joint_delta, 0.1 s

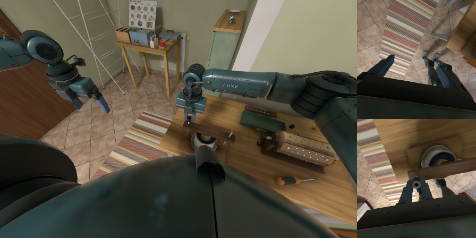R joints 85 9 -96 85 -94 83 -93, 444 29 209, 0 0 -100, -17 -98 0, 21. L joints -14 100 14 119 98 -85 32, 349 394 302, 0 0 -100, 0 -100 0, 110. Torso joints 508. Base. Camera 103 14 629, 61 12 -79, 19 -98 0

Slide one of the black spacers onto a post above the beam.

R485497490493488487498495 B500500500
